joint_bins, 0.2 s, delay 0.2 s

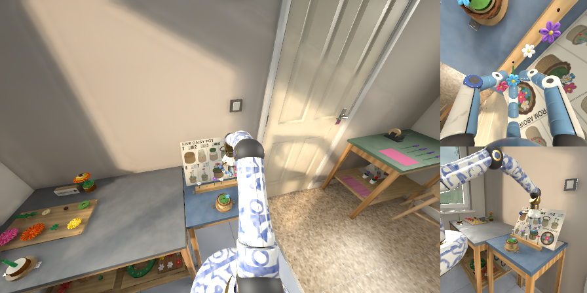R joints 24 50 6 72 -5 58 -16, 602 -194 126, 0 1 -100, 100 0 0, 23, tips 0 -20 146, 16 9 146, -17 9 146. Torso joints 510. Base. Camera 21 117 811, 74 -32 -59, -39 -92 0

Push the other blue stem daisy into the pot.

129 106 136 162 123 116 136 14 128 128 128 128 128 128 128 128 128 128 128 128 128
